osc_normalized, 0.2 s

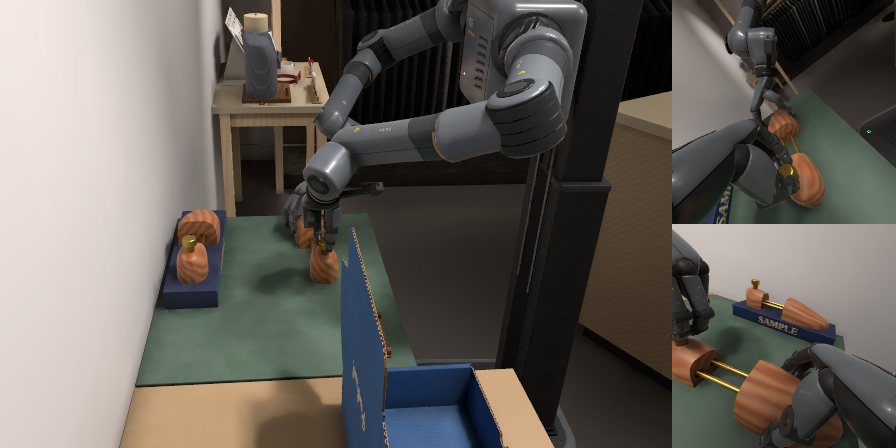R 464 42 29, -6 42 -91, 99 14 -1, 76, tips 17 1 124, 28 93 125, 6 94 124, -17 92 121. L 441 213 84, 0 0 -100, -17 99 0, 15, tips 21 -31 123, 25 -63 125, 6 -61 124, -14 -43 56. Base. Camera 475 1337 703, -4 -89 -46, -100 4 2

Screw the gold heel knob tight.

[0.000, 0.000, 0.000, 0.000, 0.000, 0.000, -0.28, 0.000, 0.000, 0.000, 0.000, 0.000, 0.000, 0.000, 0.000, 0.000, 0.000, 0.000, 0.000, -0.001, -0.001, -0.005, 0.000, 0.000, 0.000, 0.98, 0.009, 0.146, 0.060, 0.003, -0.086, 0.031, 0.000, -0.069, 0.032, 0.000, 0.000, 0.000, 0.000, 0.000, 0.000]
